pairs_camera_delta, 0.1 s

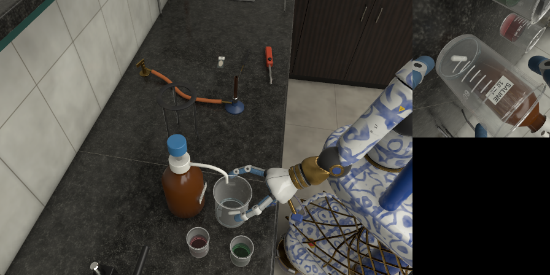R 99 166 833, -79 43 43, -60 -46 -65, 125, tips 0 -71 147, 61 35 147, -61 35 146. Camera 828, -3 -64 -77

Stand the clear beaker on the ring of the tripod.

position x=+0 y=+0 z=+0 grip=-4 thumb thumb_x=+0 thumb_y=+12 thumb_z=+2 index index_x=+0 index_y=+0 index_z=+0 middle middle_x=+0 middle_y=+0 middle_z=+0
